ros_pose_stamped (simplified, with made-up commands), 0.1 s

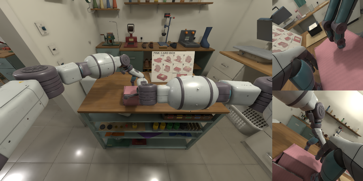R 721 -33 942, 41 -1 -91, 91 -1 41, 47, tips 21 24 154, 30 91 155, 6 91 155. L 866 -18 879, -1 1 -100, -12 99 1, 46, tips 22 -24 153, 31 -90 155, 6 -91 155. Base. Head 0 40. Camera 232 0 1363, 77 0 -64, 0 -100 0
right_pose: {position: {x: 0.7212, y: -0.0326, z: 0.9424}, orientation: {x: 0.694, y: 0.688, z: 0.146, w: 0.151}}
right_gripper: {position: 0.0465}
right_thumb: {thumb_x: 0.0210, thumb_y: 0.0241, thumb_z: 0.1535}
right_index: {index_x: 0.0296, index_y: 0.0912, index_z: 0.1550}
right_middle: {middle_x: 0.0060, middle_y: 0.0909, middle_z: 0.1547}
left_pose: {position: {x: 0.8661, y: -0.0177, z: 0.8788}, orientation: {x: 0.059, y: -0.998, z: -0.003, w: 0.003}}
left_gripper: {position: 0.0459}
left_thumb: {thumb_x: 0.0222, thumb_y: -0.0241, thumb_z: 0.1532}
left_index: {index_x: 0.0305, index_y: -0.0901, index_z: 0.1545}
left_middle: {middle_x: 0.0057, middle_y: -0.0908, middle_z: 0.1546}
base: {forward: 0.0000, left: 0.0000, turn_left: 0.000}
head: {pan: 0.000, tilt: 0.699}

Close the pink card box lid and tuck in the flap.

right_pose: {position: {x: 0.7175, y: -0.0322, z: 0.9344}, orientation: {x: 0.702, y: 0.699, z: 0.091, w: 0.096}}
right_gripper: {position: 0.0434}
right_thumb: {thumb_x: 0.0226, thumb_y: 0.0289, thumb_z: 0.1530}
right_index: {index_x: 0.0296, index_y: 0.0925, index_z: 0.1550}
right_middle: {middle_x: 0.0060, middle_y: 0.0924, middle_z: 0.1547}
left_pose: {position: {x: 0.8646, y: -0.0184, z: 0.8782}, orientation: {x: 0.060, y: -0.998, z: -0.003, w: 0.002}}
left_gripper: {position: 0.0461}
left_thumb: {thumb_x: 0.0252, thumb_y: -0.0241, thumb_z: 0.1538}
left_index: {index_x: 0.0304, index_y: -0.0912, index_z: 0.1548}
left_middle: {middle_x: 0.0058, middle_y: -0.0902, middle_z: 0.1546}
base: {forward: -0.0001, left: 0.0000, turn_left: 0.000}
